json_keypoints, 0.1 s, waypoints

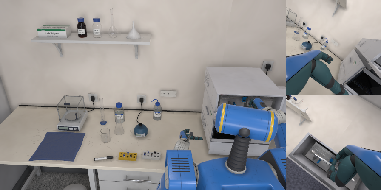R 589 -307 1353, 68 13 -72, 73 -5 68, 0, tips 18 36 106, 19 53 108, 7 44 68. L 552 28 1189, 45 -85 -27, -86 -50 12, 96, tips 15 12 123, 21 -106 124, 4 -106 125. Base. Camera -633 392 2131, 88 -3 -48, -4 -100 0
{"right": {"points": [507.4, -322.8, 1439.5, 582.0, -306.3, 1346.4, 596.6, -307.3, 1360.1], "thumb": [17.7, 36.3, 106.1], "index": [19.1, 52.9, 108.3], "middle": [6.6, 43.6, 67.9]}, "left": {"points": [498.3, 129.8, 1221.3, 502.6, -1.0, 1196.1, 602.3, 56.5, 1181.8], "thumb": [15.2, 11.9, 123.1], "index": [21.2, -105.6, 124.3], "middle": [4.1, -106.1, 125.3]}, "base": [0.0, 0.0, 0.000]}

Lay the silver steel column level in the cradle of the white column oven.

{"right": {"points": [530.8, -324.9, 1407.7, 624.7, -315.5, 1332.9, 635.9, -317.2, 1349.4], "thumb": [18.4, 39.7, 104.2], "index": [18.9, 50.0, 107.1], "middle": [6.6, 43.7, 67.4]}, "left": {"points": [498.3, 130.8, 1221.0, 502.6, 0.0, 1196.0, 602.4, 57.5, 1181.7]}, "base": [0.0, -0.4, 0.000]}
